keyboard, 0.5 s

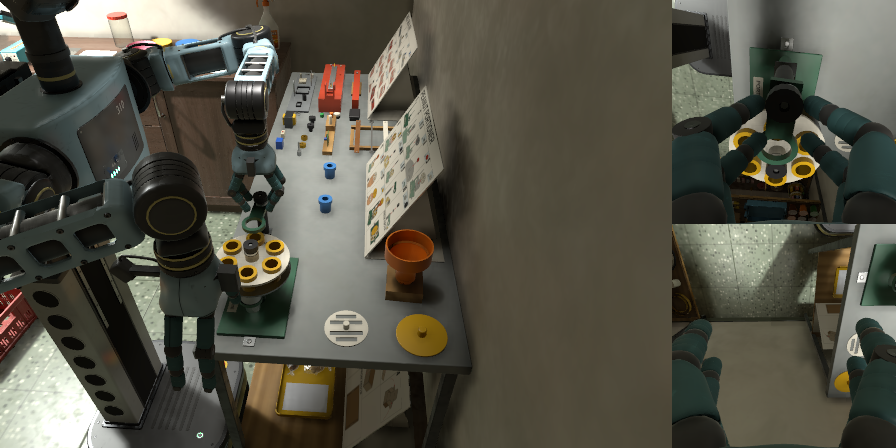R -162 484 359, 0 100 0, 6 0 100, 112, tips 19 -66 131, 19 66 131, -19 66 131, -19 -66 131. L -158 565 754, -1 100 0, 100 1 3, 30, tips 18 23 131, 19 -23 131, -19 -23 131, -19 23 131. Base. Camera 1631, 0 64 77, 100 0 0

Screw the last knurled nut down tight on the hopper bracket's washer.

L> q1 x22 thumb 0 -9 -4 index 0 15 -8 middle 0 16 -7 ring 0 -15 -7
